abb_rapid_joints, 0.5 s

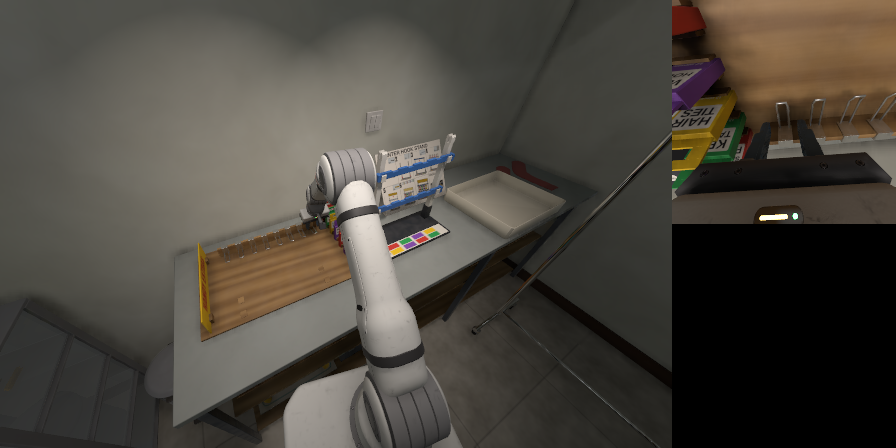R joints -3 46 88 8 25 -15, 745 48 62, 36 8 -93, -21 98 0, 38. Torso joints 526. Base. Head -14 41. Camera 5 129 715, 73 -18 -66, -24 -97 0
MoveAbsJ [-2.9,45.6,88.2,7.8,25.0,-15.5], vmax, fine, tool0;
g_MoveTo 37.8;
Set_torso [525.6];
Set_base [0.0,0.0,0.0];
Set_head [-14.2,41.3];

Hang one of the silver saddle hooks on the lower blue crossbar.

MoveAbsJ [-3.1,48.7,86.2,8.0,24.0,-15.6], vmax, fine, tool0;
g_MoveTo 30.9;
Set_base [0.2,0.0,0.0];
